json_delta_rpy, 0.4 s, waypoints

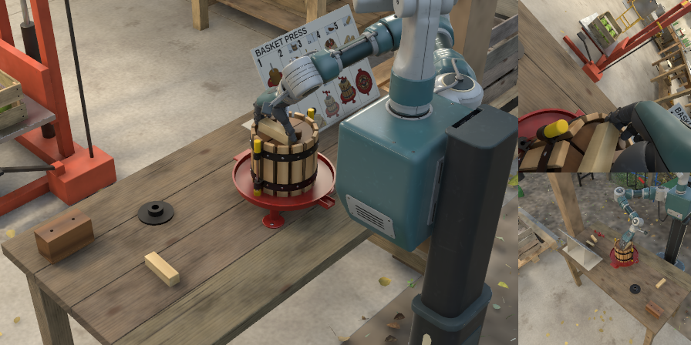R 511 -152 228, 0 -22 -97, 100 1 0, 96, tips 15 -9 124, 21 104 125, 4 102 125, -13 95 121, -27 93 108. Base. Camera -572 988 1258, 57 -57 -59, -71 -71 0

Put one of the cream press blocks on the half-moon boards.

{"arm": {"position": {"x": 0.0, "y": -0.1, "z": -0.6}, "rotation": {"roll": 0.1, "pitch": 0.2, "yaw": 0.0}, "thumb": {"thumb_x": 0.7, "thumb_y": -2.2, "thumb_z": -0.6}, "index": {"index_x": 0.2, "index_y": 2.9, "index_z": -0.4}, "middle": {"middle_x": 0.1, "middle_y": 2.8, "middle_z": 0.7}, "ring": {"ring_x": 0.0, "ring_y": 3.1, "ring_z": 0.0}, "little": {"little_x": -0.1, "little_y": 2.5, "little_z": -1.2}}, "base": {"forward": 0.1, "left": -0.2, "turn_left": 0.0}}
